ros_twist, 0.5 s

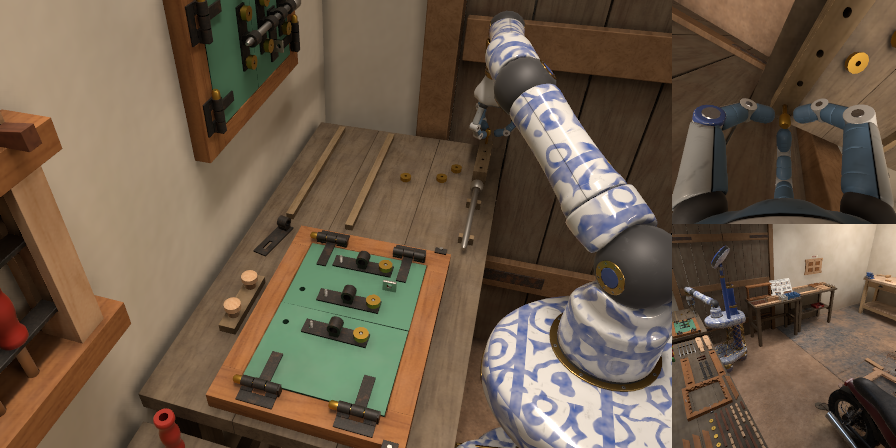R 296 -581 859, 0 0 -100, 100 -1 0, 24, tips 0 -20 133, 18 10 132, -17 10 132. Base. Camera 273 645 1557, 24 -73 -64, -95 -30 -1

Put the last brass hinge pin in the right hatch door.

twist: {linear: {x: 0.000, y: 0.001, z: -0.001}, angular: {x: 0.00, y: 0.00, z: 0.00}}
gripper: {position: 0.014}
thumb: {thumb_x: 0.000, thumb_y: 0.012, thumb_z: 0.001}
index: {index_x: -0.008, index_y: -0.004, index_z: 0.000}
middle: {middle_x: 0.008, middle_y: -0.004, middle_z: 0.000}
cmd_vel: {linear: {x: 0.000, y: 0.000}, angular: {z: 0.000}}
